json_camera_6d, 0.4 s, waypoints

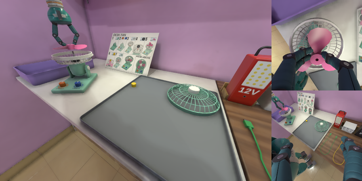R 275 -95 -160, -16 18 97, 99 3 16, 126, tips 0 -75 146, 12 74 147, -12 74 147. L -358 -250 489, 5 87 49, 81 -32 49, 22, tips 0 20 145, 12 -16 146, -12 -22 146. Base. Head 46 32. Camera 260, 0 -85 -53
{"right": {"position": [0.275, -0.095, -0.160], "rotation": [-0.001, -0.983, 0.184, 0.987, 0.029, 0.161], "gripper": 0.126, "thumb": [0.000, -0.075, 0.146], "index": [0.012, 0.074, 0.147], "middle": [-0.012, 0.074, 0.147]}, "left": {"position": [-0.358, -0.250, 0.489], "rotation": [-0.580, -0.368, 0.727, 0.813, -0.321, 0.486], "gripper": 0.022, "thumb": [0.000, 0.020, 0.145], "index": [0.012, -0.016, 0.146], "middle": [-0.012, -0.022, 0.146]}, "base": [0.000, 0.000, 0.000], "head": [0.801, 0.560]}

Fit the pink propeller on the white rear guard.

{"right": {"position": [0.275, -0.096, -0.161], "rotation": [-0.001, -0.983, 0.184, 0.986, 0.029, 0.161], "gripper": 0.126, "thumb": [0.000, -0.075, 0.146], "index": [0.012, 0.074, 0.147], "middle": [-0.012, 0.074, 0.147]}, "left": {"position": [-0.361, -0.248, 0.496], "rotation": [-0.589, -0.364, 0.721, 0.806, -0.326, 0.494], "gripper": 0.007, "thumb": [0.000, 0.012, 0.143], "index": [0.012, -0.010, 0.144], "middle": [-0.012, -0.012, 0.143]}, "base": [0.000, 0.000, 0.000], "head": [0.800, 0.560]}
